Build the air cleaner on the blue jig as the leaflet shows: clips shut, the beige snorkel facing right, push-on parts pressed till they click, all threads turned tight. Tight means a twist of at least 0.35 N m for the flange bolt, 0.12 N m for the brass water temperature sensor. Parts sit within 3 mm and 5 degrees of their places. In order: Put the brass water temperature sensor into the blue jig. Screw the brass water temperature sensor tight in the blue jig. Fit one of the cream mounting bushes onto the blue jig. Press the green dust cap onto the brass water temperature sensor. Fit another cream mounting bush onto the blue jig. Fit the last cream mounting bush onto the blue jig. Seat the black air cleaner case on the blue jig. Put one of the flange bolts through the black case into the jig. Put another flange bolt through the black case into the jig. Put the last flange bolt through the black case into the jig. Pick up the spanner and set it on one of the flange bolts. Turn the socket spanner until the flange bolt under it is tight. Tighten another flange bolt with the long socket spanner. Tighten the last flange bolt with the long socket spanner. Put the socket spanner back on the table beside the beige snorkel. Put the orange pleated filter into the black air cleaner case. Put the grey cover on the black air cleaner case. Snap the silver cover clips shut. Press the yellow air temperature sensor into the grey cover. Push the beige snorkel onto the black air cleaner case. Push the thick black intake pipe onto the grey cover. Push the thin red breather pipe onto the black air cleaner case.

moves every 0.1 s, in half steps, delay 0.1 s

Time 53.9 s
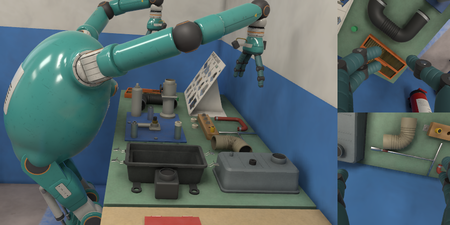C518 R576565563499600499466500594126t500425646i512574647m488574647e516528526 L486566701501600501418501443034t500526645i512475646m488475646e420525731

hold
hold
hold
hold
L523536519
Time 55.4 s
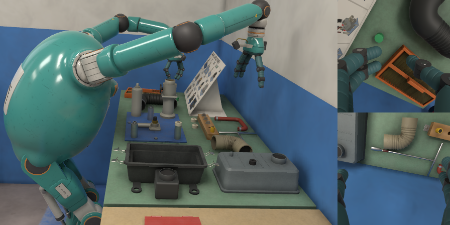C518 R577565562499600499466500594126t500425646i512574647m488574647e516528525 L514609725499600500418499443034t500526645i512475646m488475646e439540730

L529576525
L514548511
L504516504
hold
L500500500500500500500
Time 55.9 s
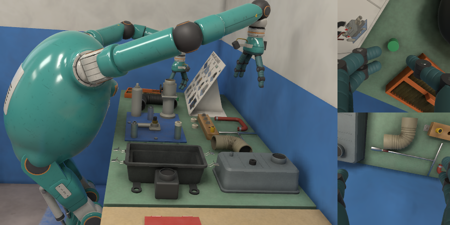C518 R577565562499600499466500594126t500425646i512574647m488574647e516528525 L519622730499600500418499443034t500526645i512475646m488475646e446548728

hold
hold
L498528496
L497554494
L497558497
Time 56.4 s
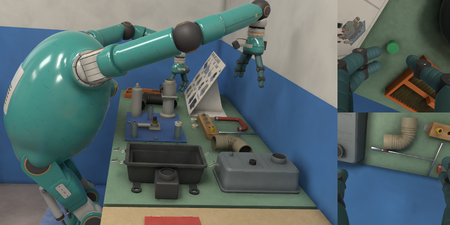C518 R576565562499600500466500594126t500425646i512574647m488574647e516528525 L519626729499600500418499443034t500526645i512475646m488475646e446549728

L500546500
L501536499
L500526500
L500512500
hold
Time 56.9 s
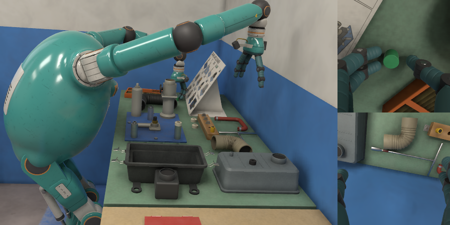C518 R577565562499600500466500594126t500425646i512574647m488574647e516528525 L519636729499600500418499443034t500526645i512475646m488475646e448555728

L500502500
hold
Lt500497500i500503500m500503500
Lt500496500i500504500m500504500
Lt500496500
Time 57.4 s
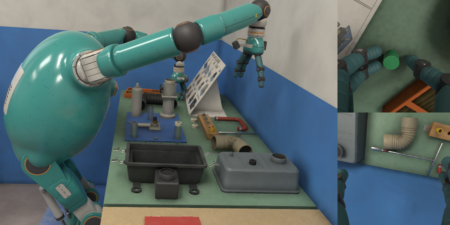C518 R577565562499600500466500594126t500425646i512574647m488574647e516528525 L519636729499600500418499443033t500526645i512476646m488475646e448555728

Lt500496500i500504500m500504500
Lt500496500i500504500
Lt500496500i500504500m500504500
Lt500496500i500504500
Lt500496500i500504500m500504500
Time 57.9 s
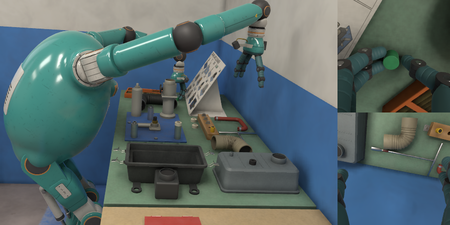C518 R577565562499600500466500594126t500425646i512574647m488574647e516528525 L519636729499600500418499443020t500519645i512482646m488481646e448555728

Lt500496501i500504501m500504501
Lt500498500i500504500
Lt500497498i500502499m500502499
Lt500488494i500508496m500508496
Lt500480490i500514493m500514493
Lt500479490i500516493m500517493
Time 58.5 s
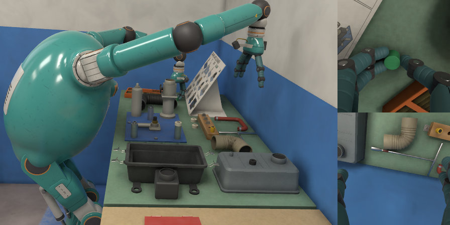C518 R577565562499600500466500594126t500425646i512574647m488574647e516528525 L519636729499600500418499443013t500515645i512486646m488484646e448555728

hold
Li500513495
hold
Lm500518493
hold
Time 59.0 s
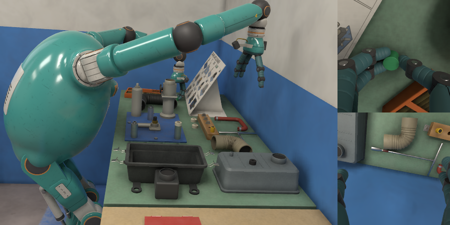C518 R577565562499600500466500594126t500425646i512574647m488574647e516528525 L519636729499600500418499443010t500513644i512488645m488484646e448555728

L499492499
L498454496500502500500e494472500
L497410489500504500500e486450500
L496386477500508500500
L492380468500512500500
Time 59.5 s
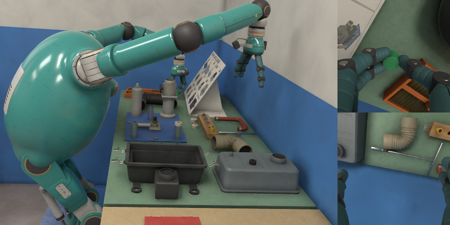C518 R577565562499600500466500594126t500425646i512574647m488574647e516528525 L518623727499600500417500445010t500513644i512488645m488484646e446549728

L492378465501514501500
L493376463501514501500
L490382461499518501500
L489388454499522501500e499452483
L482412428499528501500e499456483
